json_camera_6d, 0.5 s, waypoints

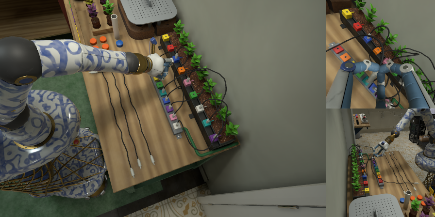R 20 -185 896, 55 -13 83, 69 64 -35, 0, tips 0 -12 132, 2 2 132, -8 6 131. Base. Camera 929, 9 -41 -90
{"arm": {"position": [0.020, -0.185, 0.896], "rotation": [0.478, -0.760, -0.441, 0.687, 0.636, -0.352], "gripper": 0.000, "thumb": [0.000, -0.012, 0.132], "index": [0.002, 0.002, 0.132], "middle": [-0.008, 0.006, 0.131]}, "base": [0.000, 0.000, 0.000]}

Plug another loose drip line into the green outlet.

{"arm": {"position": [0.017, -0.154, 0.980], "rotation": [0.407, -0.591, -0.697, 0.524, 0.775, -0.352], "gripper": 0.017, "thumb": [0.000, 0.008, 0.116], "index": [-0.023, -0.013, 0.103], "middle": [0.012, -0.007, 0.109]}, "base": [0.000, 0.000, 0.000]}
